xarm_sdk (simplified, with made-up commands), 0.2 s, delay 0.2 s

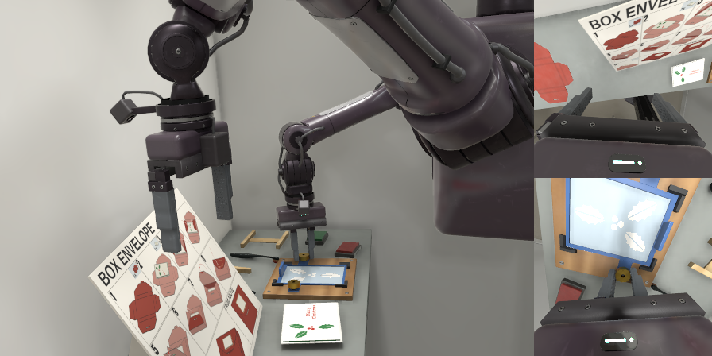R 501 -320 32, 0 0 -100, 83 55 0, 26. L 384 267 311, -1 0 -100, 0 -100 0, 110. Base. Camera 24 788 511, 44 -87 -23, -90 -43 -8
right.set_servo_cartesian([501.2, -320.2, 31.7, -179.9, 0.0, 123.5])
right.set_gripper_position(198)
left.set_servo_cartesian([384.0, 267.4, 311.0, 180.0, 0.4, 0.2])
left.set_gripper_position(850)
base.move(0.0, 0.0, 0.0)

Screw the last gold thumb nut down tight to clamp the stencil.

right.set_servo_cartesian([500.6, -319.0, 30.8, -179.9, 0.0, 72.9])
right.set_gripper_position(1)
left.set_servo_cartesian([383.7, 267.8, 311.1, 179.9, 0.4, 0.2])
base.move(0.0, -0.1, 0.0)
